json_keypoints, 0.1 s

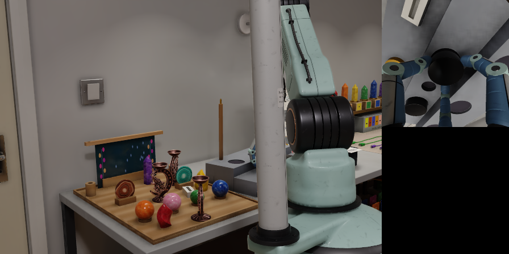R 412 -306 81, 4 4 -100, 97 23 5, 53, tips 0 -33 146, 30 18 146, -31 17 146. Base. Camera -537 757 469, 78 -60 -18, -62 -79 -2
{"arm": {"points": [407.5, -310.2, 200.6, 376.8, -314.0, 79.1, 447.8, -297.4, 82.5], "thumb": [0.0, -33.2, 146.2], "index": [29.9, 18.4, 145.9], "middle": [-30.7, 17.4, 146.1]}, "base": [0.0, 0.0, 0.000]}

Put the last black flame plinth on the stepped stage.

{"arm": {"points": [407.5, -310.2, 195.6, 384.1, -312.3, 74.4, 440.6, -299.1, 77.2], "thumb": [0.0, -11.6, 138.1], "index": [3.2, 3.9, 133.9], "middle": [-3.4, 1.4, 133.8]}, "base": [-0.1, -0.2, 0.000]}
